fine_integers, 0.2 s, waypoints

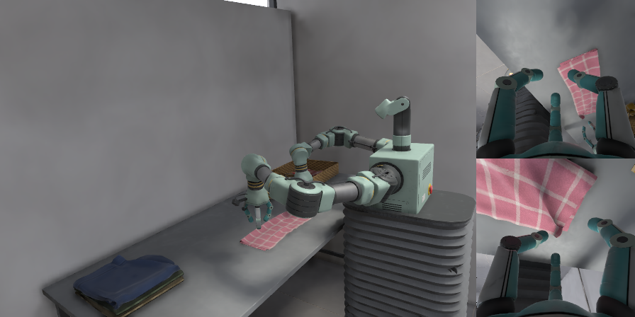R 466 -33 866, -10 -6 -99, -24 -97 8, 65, tips 0 -22 146, 55 32 147, -31 18 147. L 427 424 940, 10 -13 -99, 99 13 9, 46, tips 0 31 147, 27 -16 147, -27 -16 147. Base. Camera -318 1409 1492, 62 -75 -24, -78 -62 -8
46557,-3344,86582,30473,-3729,-1490,6504,0,-2230,14640,5501,3182,14686,-3099,1774,14655,42744,42414,93972,19708,22267,-462,4635,0,3072,14686,2725,-1571,14672,-2709,-1576,14665,0,0,0

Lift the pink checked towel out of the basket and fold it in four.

47494,-2690,86058,29790,-7020,-1531,6494,0,-2238,14639,5466,3172,14690,-3113,1773,14649,42592,42426,94393,19765,22521,-332,4624,0,3070,14691,2736,-1547,14668,-2718,-1584,14662,-4,-9,-1
